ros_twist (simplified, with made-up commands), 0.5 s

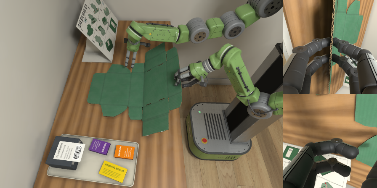R 701 -198 83, 14 -44 -89, 13 90 -42, 66, tips 18 25 95, 18 107 125, -18 103 128, -18 22 98. L 460 84 146, 69 0 -72, 72 0 69, 0, tips 18 10 146, 18 -3 145, -18 -4 144, -18 9 146. Base. Camera 625 635 867, 1 -55 -83, -100 -2 0

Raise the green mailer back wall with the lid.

right_twist: {linear: {x: 0.005, y: -0.154, z: -0.069}, angular: {x: 0.75, y: -0.16, z: -0.53}}
right_gripper: {position: 0.064}
right_thumb: {thumb_x: 0.000, thumb_y: 0.000, thumb_z: 0.000}
right_index: {index_x: 0.000, index_y: -0.003, index_z: 0.003}
right_middle: {middle_x: 0.000, middle_y: 0.000, middle_z: 0.000}
right_ring: {ring_x: 0.000, ring_y: 0.000, ring_z: 0.000}
left_twist: {linear: {x: -0.081, y: -0.002, z: -0.180}, angular: {x: 0.00, y: -0.36, z: 0.00}}
left_gripper: {position: 0.000}
left_thumb: {thumb_x: 0.000, thumb_y: 0.000, thumb_z: 0.000}
left_index: {index_x: 0.000, index_y: 0.002, index_z: -0.001}
left_middle: {middle_x: 0.000, middle_y: 0.001, middle_z: 0.000}
left_ring: {ring_x: 0.000, ring_y: 0.000, ring_z: 0.000}
cmd_vel: {linear: {x: 0.000, y: 0.000}, angular: {z: 0.000}}
